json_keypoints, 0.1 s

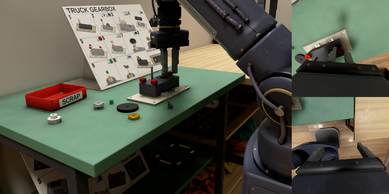R 266 -276 217, 0 0 -100, 0 -100 0, 110. L 471 -30 65, 0 0 -100, -44 -90 0, 24. Camera -22 703 263, 60 -74 -31, -78 -62 -3
{"right": {"points": [266.6, -276.4, 337.2, 266.3, -211.3, 217.3, 266.3, -341.3, 217.2]}, "left": {"points": [471.7, -30.2, 185.3, 461.9, -49.9, 65.4, 481.0, -10.6, 65.3]}}

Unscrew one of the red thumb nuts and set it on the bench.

{"right": {"points": [266.3, -276.3, 337.3, 266.2, -211.2, 217.3, 266.2, -341.2, 217.3]}, "left": {"points": [471.4, -30.4, 184.9, 464.5, -44.3, 64.9, 478.0, -16.7, 64.9]}}
